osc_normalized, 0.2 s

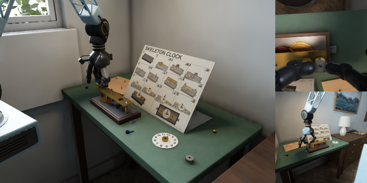R 613 79 92, 0 0 -100, 37 93 0, 17, tips 0 -23 158, 30 97 175, 0 18 160, -30 97 175. Base. Camera -81 -659 494, 74 54 -40, 59 -80 0

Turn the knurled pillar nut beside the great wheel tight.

[0.004, 0.000, 0.000, -0.009, -0.007, -0.580, 0.97, 0.000, 0.000, 0.000, 0.000, -0.007, 0.001, 0.000, 0.000, 0.000, 0.000, 0.000, 0.000, 0.000, 0.000, 0.000]
